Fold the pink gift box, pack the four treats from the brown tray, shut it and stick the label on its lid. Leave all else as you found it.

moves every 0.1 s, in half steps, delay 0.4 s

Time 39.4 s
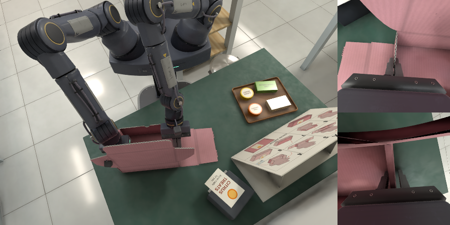C561 R433720323500600500400500492026e406599364 L491717322504582444400500492003e474601391

R502490501
hold
hold
hold
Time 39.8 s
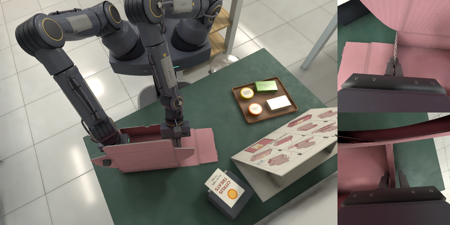C561 R433717323500600499400500492026e406597366 L491717322504582444400500492003e474601391

R502500504500500500474
hold
hold
R502498501
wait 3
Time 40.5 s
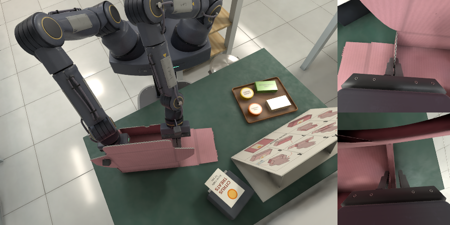C561 R433716323500600500400500492026e406597366 L491717322504582444400500492003e474601391

hold
R502502501
R502508501
R500512503
R500518503
R500524503
R500528503
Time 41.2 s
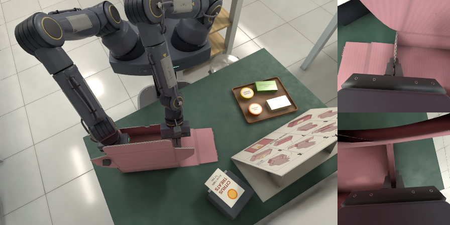C561 R433716323500600500400500492009e406597366 L491717322505582444400500492003e474601391

R500528503
R500526503
hold
hold
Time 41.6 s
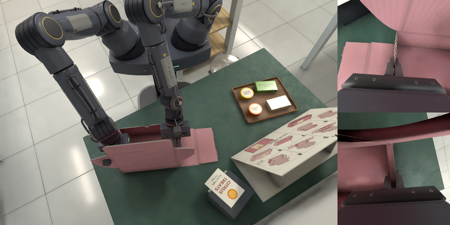C561 R433716323500600499400500492009e406597366 L491717322505582444400500492003e474601391

hold
R500510503 L502498501500500500527
R502500504
R502498504
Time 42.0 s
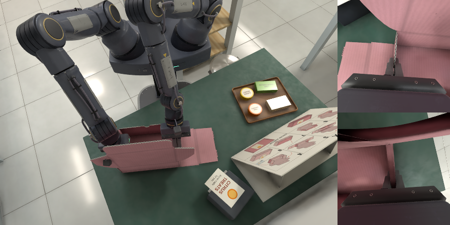C561 R433717323500600499400500492009e406598365 L491717322505582444400500492003e474601391

L502496504
L500480516
R502498504502500501500 L498458529500500500497
L500434536509500502500
R500498503 L506424538519500502491
